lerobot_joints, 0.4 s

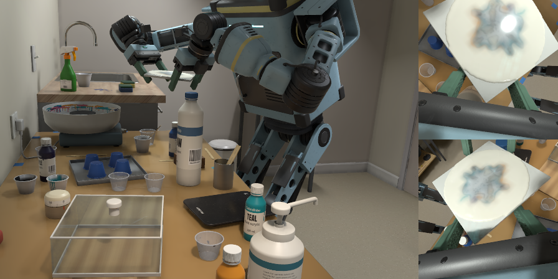R joints 93 41 -66 104 -69 73 -52, 454 -73 979, -22 68 -70, 95 31 1, 84. L joints 80 32 -50 118 -101 88 -15, 436 48 969, 3 -54 -84, -100 -5 0, 70. Torso joints 423. Base. Camera 1099 1051 1117, -59 -77 -25, -80 60 5
{"right_j1.pos": 92.6, "right_j2.pos": 41.3, "right_j3.pos": -65.6, "right_j4.pos": 103.6, "right_j5.pos": -69.3, "right_j6.pos": 73.3, "right_j7.pos": -52.5, "right_grip.pos": 76, "left_j1.pos": 79.7, "left_j2.pos": 31.7, "left_j3.pos": -49.8, "left_j4.pos": 117.6, "left_j5.pos": -100.6, "left_j6.pos": 87.6, "left_j7.pos": -14.9, "left_grip.pos": 64, "t1.pos": 423.3, "forward.pos": 0.0, "left.pos": 0.0, "turn_left.pos": 0.0}

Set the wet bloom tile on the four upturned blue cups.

{"right_j1.pos": 92.4, "right_j2.pos": 41.0, "right_j3.pos": -65.7, "right_j4.pos": 103.4, "right_j5.pos": -69.3, "right_j6.pos": 73.3, "right_j7.pos": -52.9, "right_grip.pos": 76, "left_j1.pos": 79.7, "left_j2.pos": 31.6, "left_j3.pos": -49.8, "left_j4.pos": 117.5, "left_j5.pos": -100.8, "left_j6.pos": 87.5, "left_j7.pos": -14.6, "left_grip.pos": 64, "t1.pos": 423.4, "forward.pos": 13.3, "left.pos": 10.2, "turn_left.pos": -1.7}
